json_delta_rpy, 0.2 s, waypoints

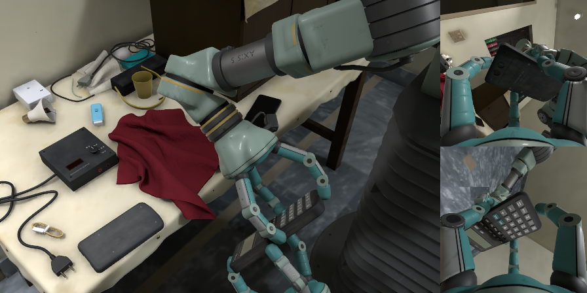R 483 -156 928, -4 82 -57, 30 56 77, 88, tips 0 -53 147, 42 24 147, -47 28 147. L 533 -170 871, 0 -80 61, 29 58 76, 84, tips 0 52 146, 41 -23 146, -44 -24 146. Camera 841 18 1431, -54 -47 -70, -67 75 1

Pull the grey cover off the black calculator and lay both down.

{"right": {"position": {"x": -0.2, "y": 0.8, "z": -0.3}, "grip": 0.48, "thumb": {"thumb_x": 0.0, "thumb_y": 22.6, "thumb_z": -4.0}, "index": {"index_x": -27.4, "index_y": -15.4, "index_z": -8.0}, "middle": {"middle_x": 31.3, "middle_y": -18.3, "middle_z": -7.7}}, "left": {"position": {"x": -0.1, "y": -0.3, "z": 0.4}, "rotation": {"roll": 0.1, "pitch": 0.0, "yaw": 0.1}, "grip": 0.48, "thumb": {"thumb_x": 0.0, "thumb_y": -41.0, "thumb_z": -12.0}, "index": {"index_x": -40.1, "index_y": 25.0, "index_z": -18.0}, "middle": {"middle_x": 47.4, "middle_y": 33.5, "middle_z": -25.5}}}
